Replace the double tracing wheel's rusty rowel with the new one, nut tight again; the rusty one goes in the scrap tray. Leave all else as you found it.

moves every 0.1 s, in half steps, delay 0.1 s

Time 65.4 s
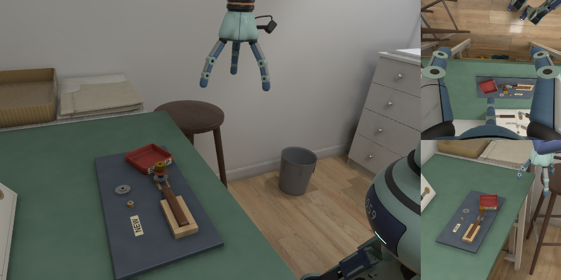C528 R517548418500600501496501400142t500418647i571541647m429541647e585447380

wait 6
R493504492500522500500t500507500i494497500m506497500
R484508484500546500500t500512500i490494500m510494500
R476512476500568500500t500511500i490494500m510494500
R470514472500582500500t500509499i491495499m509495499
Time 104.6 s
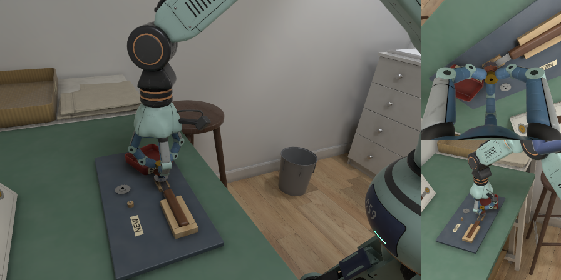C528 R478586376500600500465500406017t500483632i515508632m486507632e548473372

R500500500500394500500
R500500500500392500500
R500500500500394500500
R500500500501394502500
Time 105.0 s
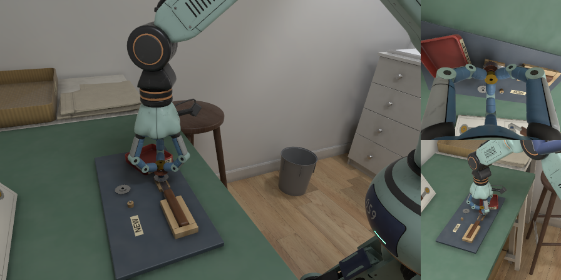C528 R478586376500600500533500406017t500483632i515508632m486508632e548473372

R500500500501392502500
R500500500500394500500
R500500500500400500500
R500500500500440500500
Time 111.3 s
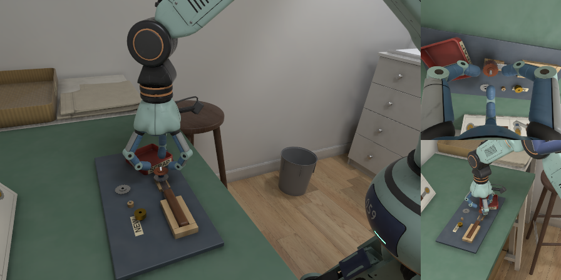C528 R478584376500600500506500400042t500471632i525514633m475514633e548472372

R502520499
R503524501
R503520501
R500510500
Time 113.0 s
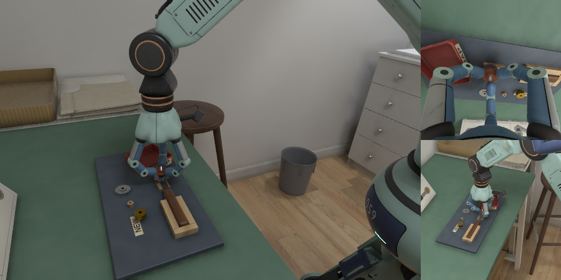C528 R478589376500600500506500400024t500478632i517509632m484509632e547474372

hold
Rm504497498
hold
hold
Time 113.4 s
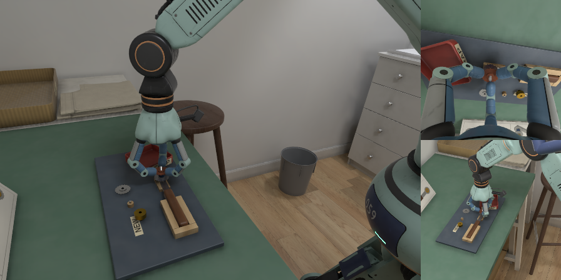C528 R478589376500600500506500400023t500478632i517509632m484509632e547474372

R500498500
R500494500
R500488500
R500484500
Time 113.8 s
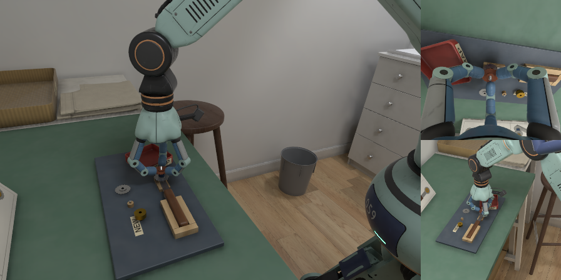C528 R478587376500600500506500400023t500478632i517509632m484509632e547474372

R500482500
R500484500
R500490500
hold
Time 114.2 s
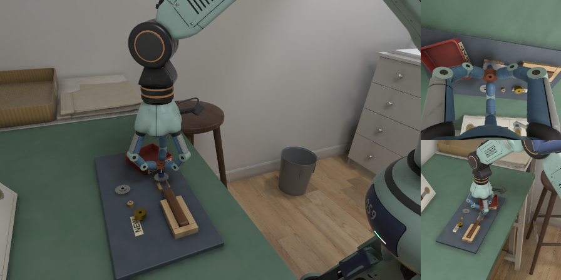C528 R478584376500600500506500400023t500478632i517509632m484509632e549472372

hold
R496492508
R491484518
R481486538
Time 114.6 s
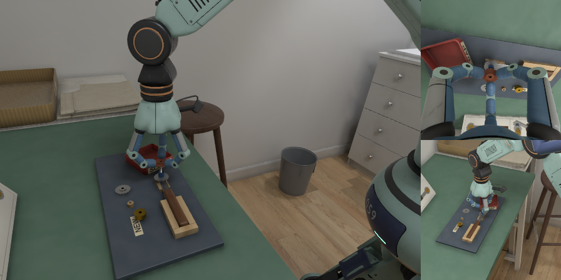C528 R477582379500600500506500400023t500478632i517509632m484509632e549472373

R472494557
R467498567
R466502570
R471510560
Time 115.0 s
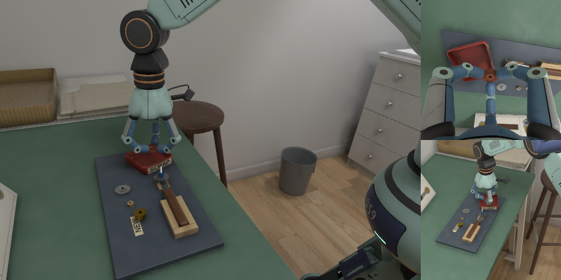C528 R470582391501600500506500400023t500478632i517509632m484509632e545478379

R480518542
R488522523
R494520508
R499512503
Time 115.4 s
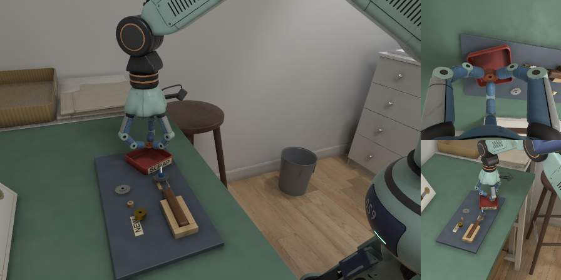C528 R467586397501600500506500400023t500478632i517509632m484509632e542483382

hold
hold
hold
R500506500
R500512500i497497498
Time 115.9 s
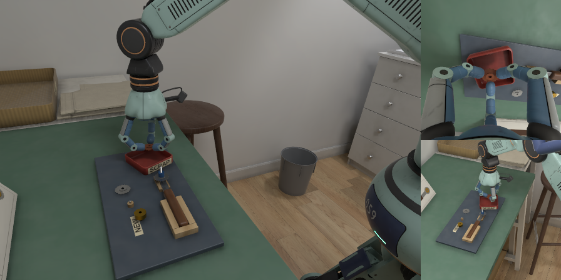C528 R468587397500600500506500400023t500478632i517509632m484509632e542483382

R502520499
R502522499
R500518500
R500512500m503498499
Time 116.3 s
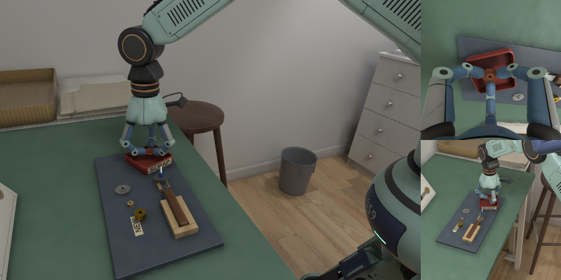C528 R468591397500600500506500400023t500478632i517509632m484509632e541485383

R500506500t500501500i499499500m501499500
Rt500499500i501501500m499501500
Rt500496500i503502500m497502500
Rt500494500i505503500m495503500
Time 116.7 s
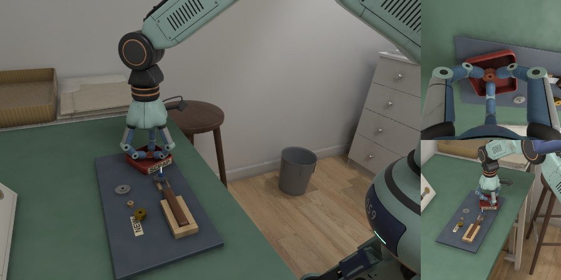C528 R468592397500600500506500400025t500477632i518509632m483509633e540485383

Rt500496500i506504500m493504500
Ri504503500m495503500
hold
hold
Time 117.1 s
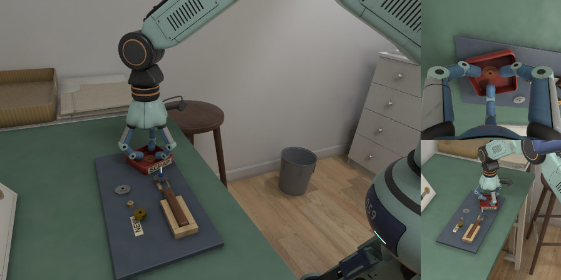C528 R468592397500600500506500400037t500473632i523513632m477513633e540485383

hold
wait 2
R500486500
R499470498t500498500i502501500m498502500
R498458492
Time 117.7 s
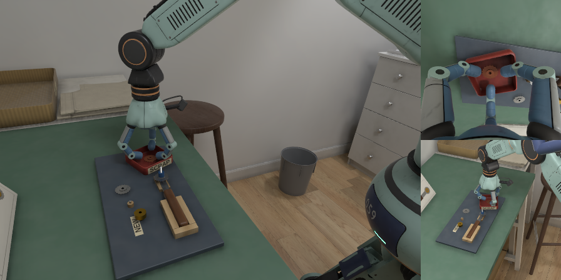C528 R468589397500600500506500400038t500473632i523513632m476513633e541484382

R495456485
R488468464
R483486440
R476496420
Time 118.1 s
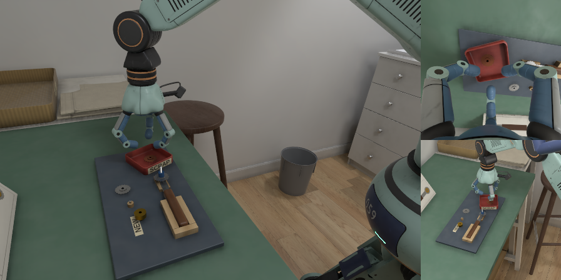C528 R466582391500600500506500400042t500471632i525514633m475515633e542482378

R473500412
R475504418
R480506433
R485520454
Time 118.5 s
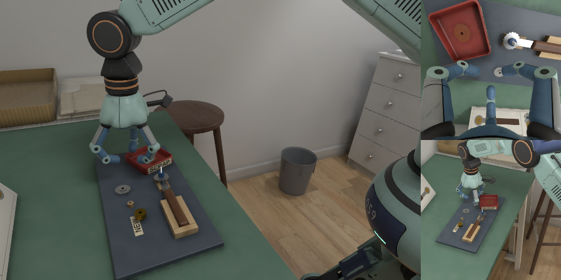C528 R460582372500600500506500400042t500471632i525514633m475515633e539485370

R491534471
R496534487
R499526496
R501514502
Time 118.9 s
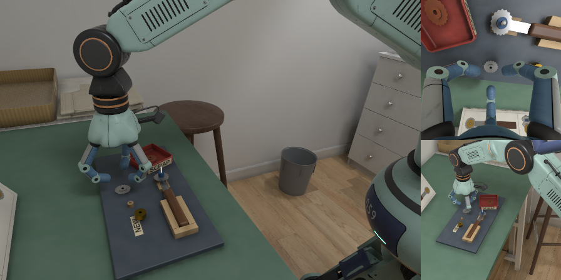C528 R459589368500600500506500400042t500471632i525514633m475515633e537489369

R501506502
R500500500
hold
hold
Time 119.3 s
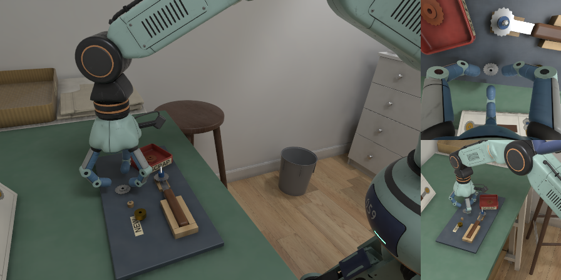C528 R459590368500600500506500400042t500471632i525514633m475515633e537490369

hold
R500508500
R500516500
R502524499
R502526499
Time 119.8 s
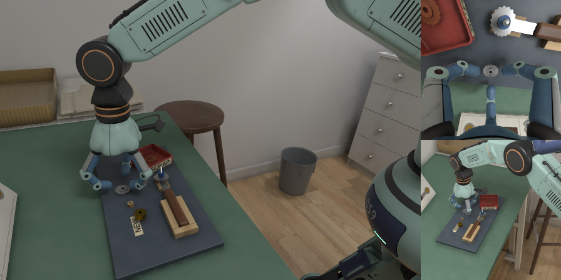C528 R459593368500600500506500400042t500471632i525514633m475515633e536491369

R500524500
R500516500
R500508500
hold
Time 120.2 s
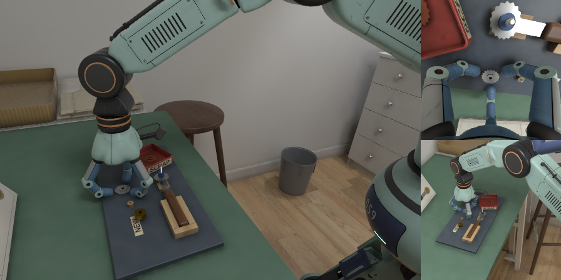C528 R459596368500600500506500400042t500471632i525514632m475515632e535493369

Rt500506500i496498500m504497500
hold
Ri496498500
Rt500503500i496498500m504498500
Ri496498500m504498500
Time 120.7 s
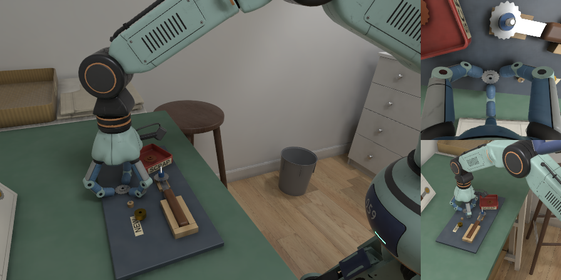C528 R459596368500600500506500400032t500477632i521512632m479512632e535493369

Rt500502500i496498500m504498500
Rt500503500i496498500m504498500
Rt500501500i496498500m499500500
Rt500500499i498499499m502499499
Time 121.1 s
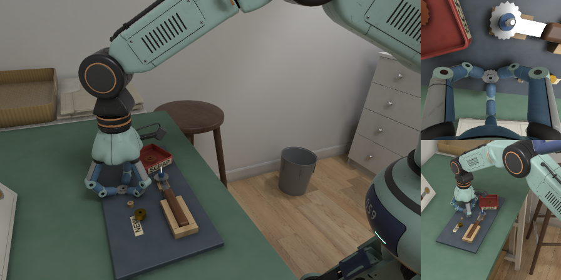C528 R459596368500600500506500400027t500478633i518510633m481511633e535493369

Rt500502498i496498497m505497497
hold
hold
R501496502m503498499
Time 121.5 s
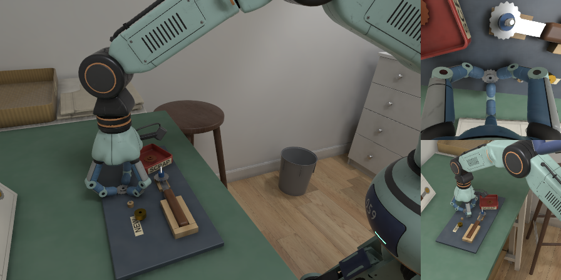C528 R459596368500600500506500400024t500479631i517510631m483510631e535493369

R501490502
R500484500
R500482500i498499499
R500488500
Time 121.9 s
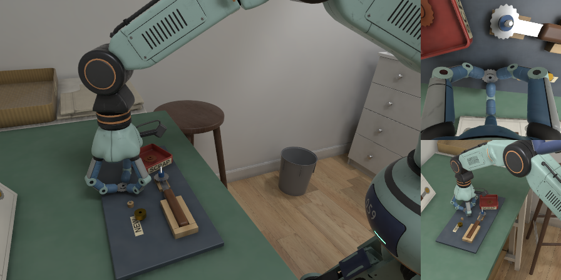C528 R459593368500600500506500400024t500479631i516510631m483510632e536491369

hold
hold
R498486501
R500470500
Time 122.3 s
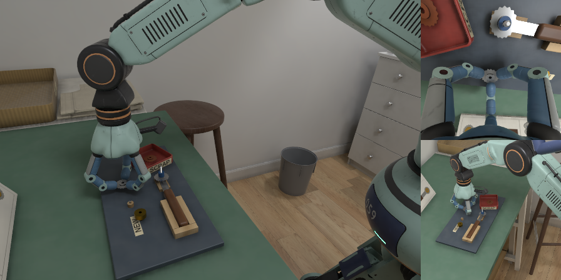C528 R459592368500600500506500400024t500479631i517510631m483510632e536490369

R500454500
R502446499
R512448505
R526460510
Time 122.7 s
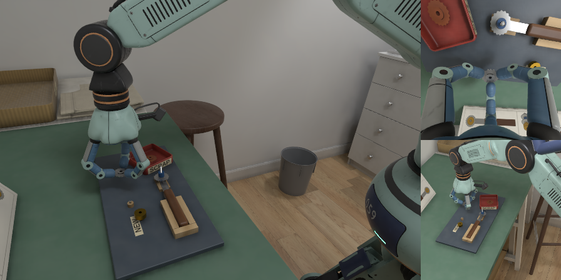C528 R459582369500600500506500400024t500479631i517510631m483510632e540484369

R546480519
R561494524
R561498524500498500500
R551498521
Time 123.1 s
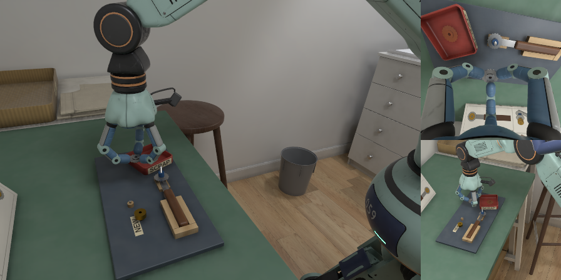C528 R470578373500600500506500400024t500479631i517510631m483510632e547474371

R537500515
R524500509
R512500505
hold
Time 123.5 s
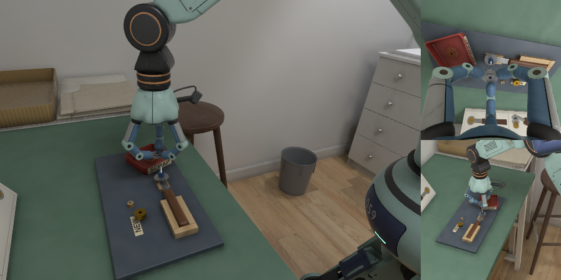C528 R477578376499600500507500400024t500479631i517510631m483510632e551470372

hold
R500500500
Ri498498499m502497498
R502508499
R503516501
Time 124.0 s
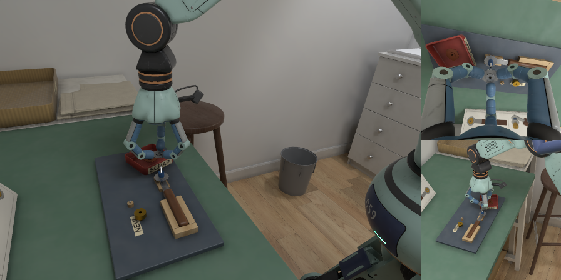C528 R478578376500600500507500400024t500479632i516509631m483509632e551470372

R503522501
R503522501
R501518502
R500514500
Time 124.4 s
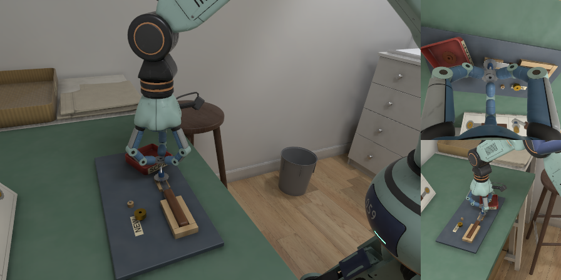C528 R478583376500600500507500400024t500478632i516509631m483509631e549472372

R500510500
R500508500
R500506500
R500506500
